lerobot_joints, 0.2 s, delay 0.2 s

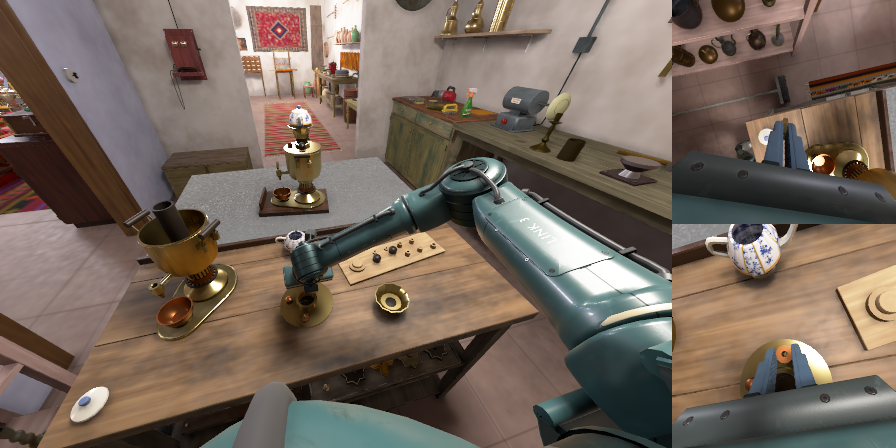R joints 90 15 -120 97 53 -60 -81, 512 -38 48, 49 1 -87, 1 -100 0, 21. L joints 84 83 -76 107 77 -98 -93, 408 479 227, 11 23 -97, 90 -43 0, 5. Torso joints 401. Base. Head -14 38. Camera 113 -20 551, 76 -19 -62, -24 -97 0
{"right_j1.pos": 90.4, "right_j2.pos": 15.5, "right_j3.pos": -119.8, "right_j4.pos": 96.7, "right_j5.pos": 52.5, "right_j6.pos": -60.3, "right_j7.pos": -81.3, "right_grip.pos": 19, "left_j1.pos": 84.3, "left_j2.pos": 83.3, "left_j3.pos": -76.0, "left_j4.pos": 107.5, "left_j5.pos": 76.8, "left_j6.pos": -97.5, "left_j7.pos": -93.1, "left_grip.pos": 4, "t1.pos": 400.6, "forward.pos": 0.0, "left.pos": 0.0, "turn_left.pos": 0.0, "pan.pos": -13.8, "tilt.pos": 38.1}

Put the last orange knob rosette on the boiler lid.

{"right_j1.pos": 88.5, "right_j2.pos": 14.9, "right_j3.pos": -120.5, "right_j4.pos": 95.2, "right_j5.pos": 50.7, "right_j6.pos": -59.5, "right_j7.pos": -80.6, "right_grip.pos": 0, "left_j1.pos": 84.3, "left_j2.pos": 83.3, "left_j3.pos": -76.0, "left_j4.pos": 107.5, "left_j5.pos": 76.9, "left_j6.pos": -97.5, "left_j7.pos": -93.1, "left_grip.pos": 0, "t1.pos": 400.7, "forward.pos": -0.2, "left.pos": 0.0, "turn_left.pos": 0.0, "pan.pos": -13.7, "tilt.pos": 38.1}
